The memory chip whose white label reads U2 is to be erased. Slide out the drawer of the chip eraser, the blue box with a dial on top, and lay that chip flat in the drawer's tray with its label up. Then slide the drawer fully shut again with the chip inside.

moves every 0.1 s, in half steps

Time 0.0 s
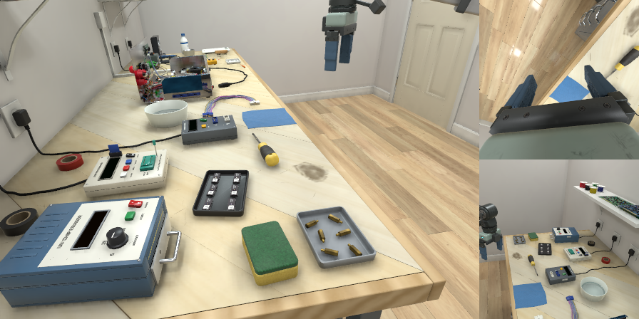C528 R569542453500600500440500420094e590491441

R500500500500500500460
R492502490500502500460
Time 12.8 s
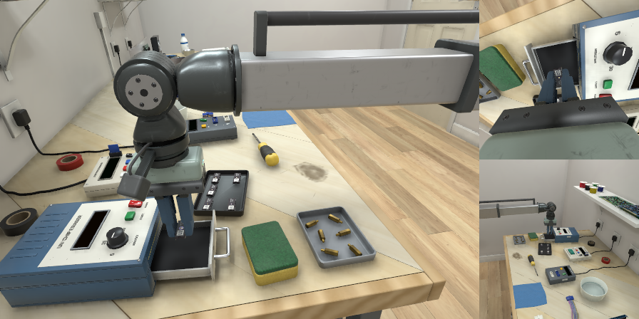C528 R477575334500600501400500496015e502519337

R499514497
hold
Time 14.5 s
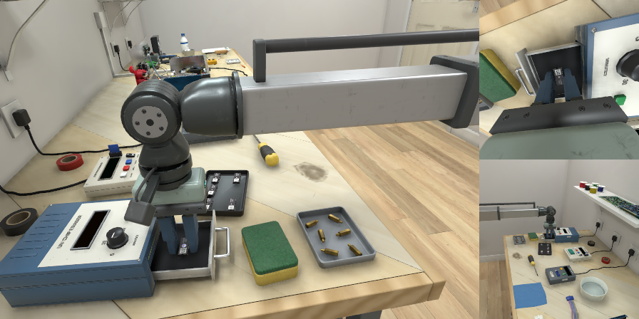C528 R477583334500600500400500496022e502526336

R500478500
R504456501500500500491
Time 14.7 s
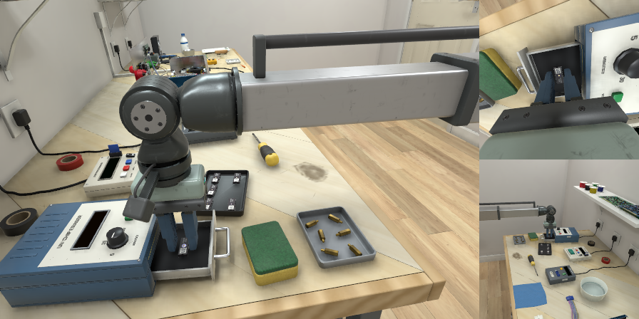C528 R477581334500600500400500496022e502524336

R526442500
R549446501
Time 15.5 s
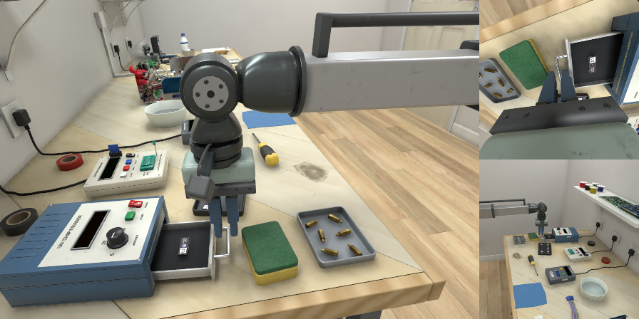C528 R495576335500600500400500496013e519520337

R500544500
R497532501
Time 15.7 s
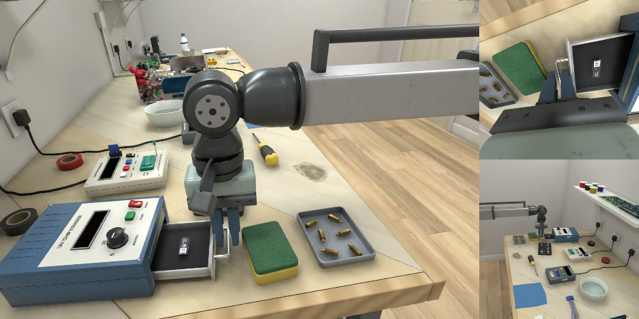C528 R495582335500600500400500496013e519524337

R488518500
R477508499
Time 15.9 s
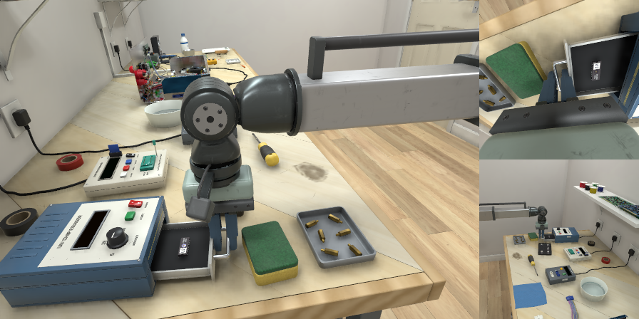C528 R493583335500600500400500496013e519526337

R455502499
R435500498
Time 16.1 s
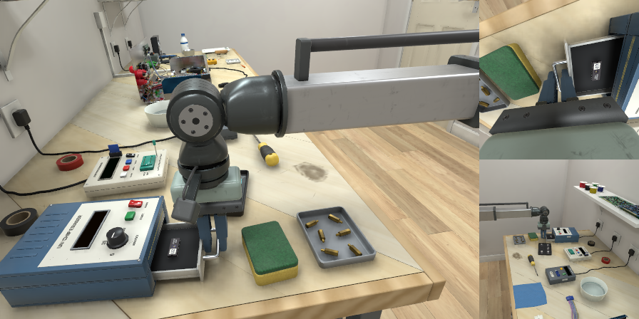C528 R488583334500600500400500496013e514526337

R427500498
R430500497
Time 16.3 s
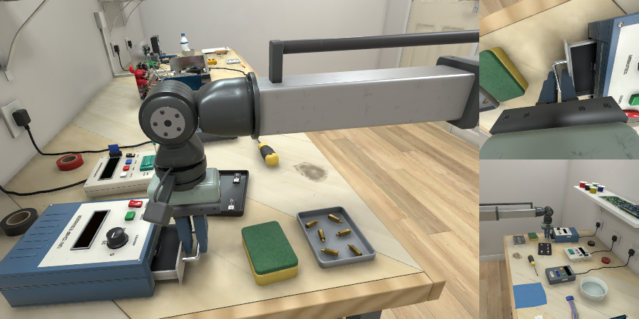C528 R480583334500600500400500496013e507526337

R448500499
R465500499
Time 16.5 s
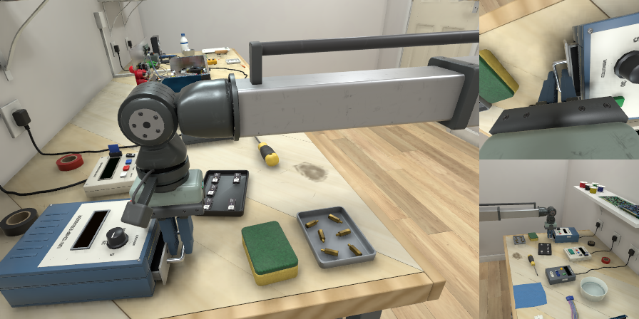C528 R476583334500600500400500496013e501526336

R479500499
R488500500
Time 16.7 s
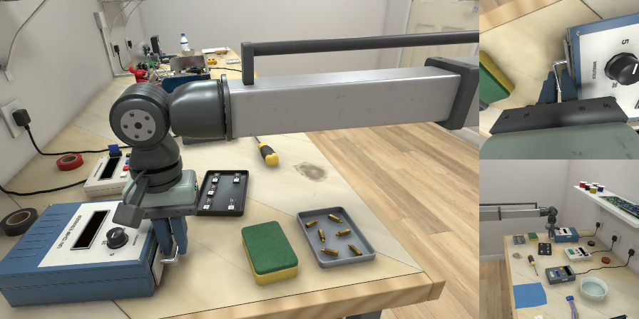C528 R473583334500600500400500496013e498526336

hold
hold
R503492499
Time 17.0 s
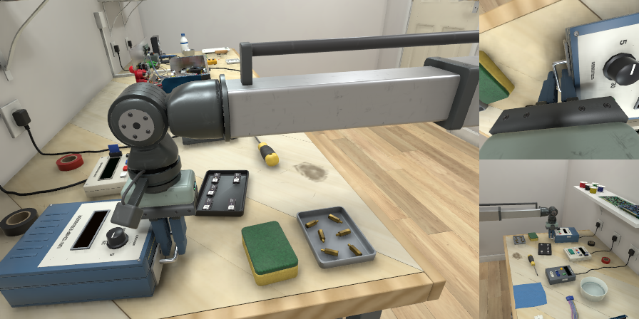C528 R473583334500600500400500496013e498526336

R507484500
R509464501
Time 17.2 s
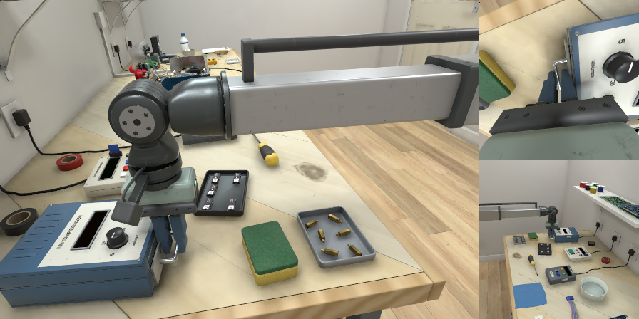C528 R474582334500600500400500496013e499525336

R507448500
R514430500
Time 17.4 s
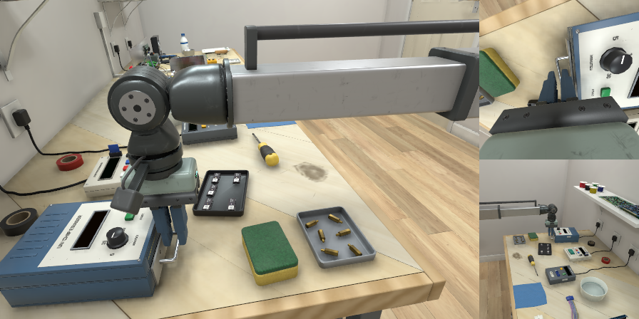C528 R474577334500600500400500496013e499520336

R524422499500500500537
R535432501
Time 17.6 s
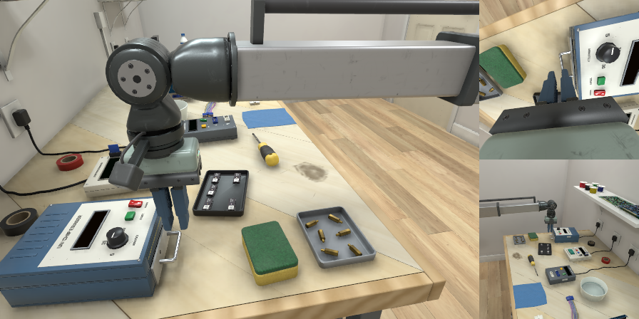C528 R477568334500600500400500496013e502513336

R538444501
R531464501
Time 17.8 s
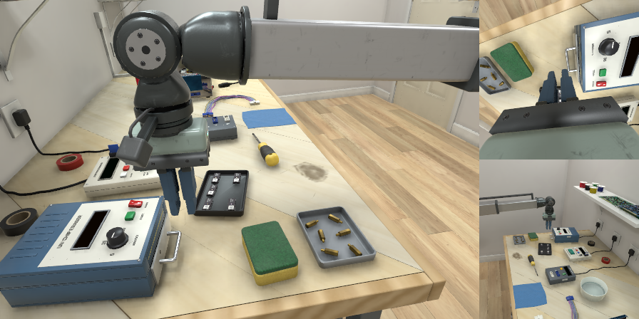C528 R481562334500600500400500496014e506508337

R516480501
R509492501
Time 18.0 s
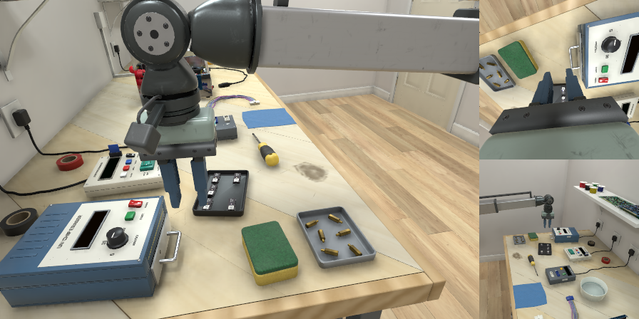C528 R483560334500600500400500496028e508505337

hold
hold
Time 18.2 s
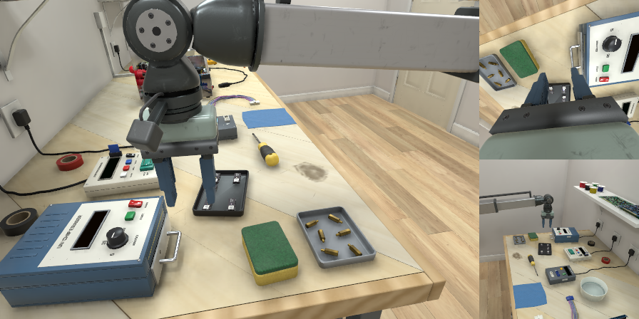C528 R483559334500600500400500496050e508505337

hold
hold
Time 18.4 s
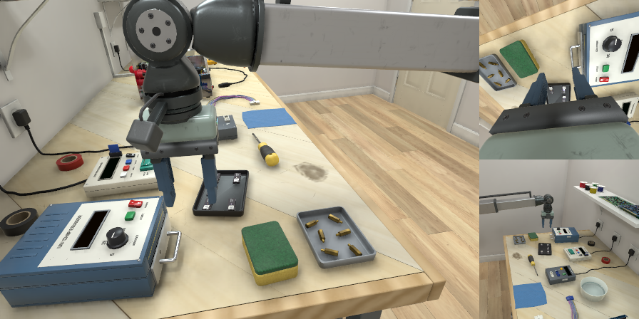C528 R483560334500600500400500496050e508505337

hold
hold
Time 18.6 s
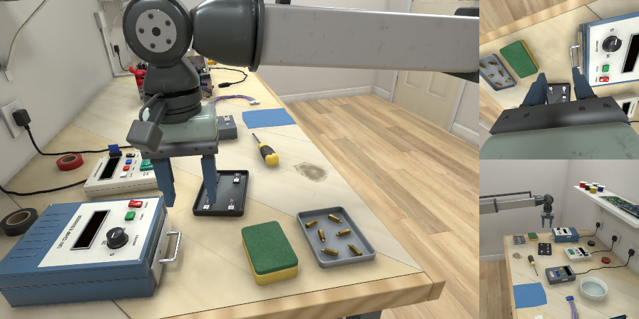C528 R483560334500600500400500496050e508505337

hold
hold
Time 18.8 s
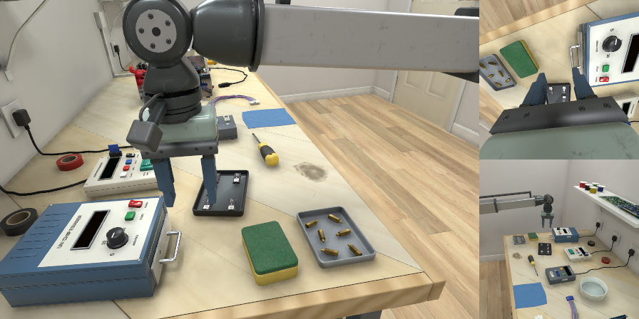C528 R483560334500600500400500496050e508505337

hold
hold
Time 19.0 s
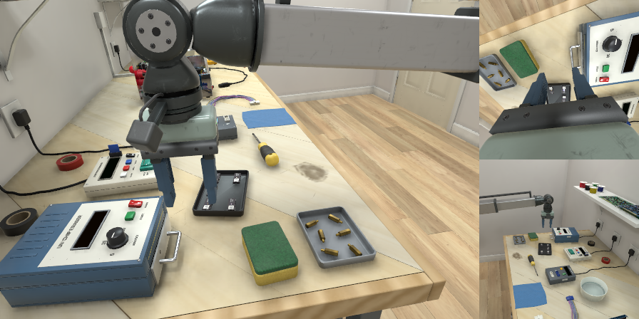C528 R483560334500600500400500496050e508505337

done
